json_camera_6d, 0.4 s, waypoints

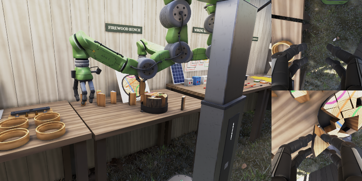R 42 -79 1272, -3 97 24, 100 2 1, 16, tips 19 -15 146, 18 17 146, -18 18 146, -18 -17 146. L -236 40 779, -2 97 25, 64 20 -74, 43, tips 18 29 147, 18 -30 147, -18 -29 146, -18 30 146. Base. Camera 484, 2 -97 -25
{"right": {"position": [0.042, -0.079, 1.272], "rotation": [-0.005, -0.242, 0.970, 1.000, 0.023, 0.011], "gripper": 0.016, "thumb": [0.019, -0.015, 0.146], "index": [0.018, 0.017, 0.146], "middle": [-0.018, 0.018, 0.146], "ring": [-0.018, -0.017, 0.146]}, "left": {"position": [-0.236, 0.040, 0.779], "rotation": [0.772, -0.143, 0.620, 0.636, 0.203, -0.745], "gripper": 0.043, "thumb": [0.018, 0.029, 0.147], "index": [0.018, -0.030, 0.147], "middle": [-0.018, -0.029, 0.146], "ring": [-0.018, 0.030, 0.146]}, "base": [0.000, 0.000, 0.000]}

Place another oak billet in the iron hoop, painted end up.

{"right": {"position": [0.070, -0.079, 1.307], "rotation": [-0.280, -0.241, 0.929, 0.960, -0.052, 0.276], "gripper": 0.001, "thumb": [0.019, -0.002, 0.140], "index": [0.018, -0.002, 0.138], "middle": [-0.018, -0.002, 0.138], "ring": [-0.018, 0.002, 0.138]}, "left": {"position": [-0.236, 0.039, 0.779], "rotation": [0.771, -0.142, 0.620, 0.636, 0.203, -0.745], "gripper": 0.043, "thumb": [0.018, 0.029, 0.147], "index": [0.018, -0.030, 0.146], "middle": [-0.018, -0.029, 0.147], "ring": [-0.018, 0.029, 0.146]}, "base": [0.000, 0.000, 0.000]}
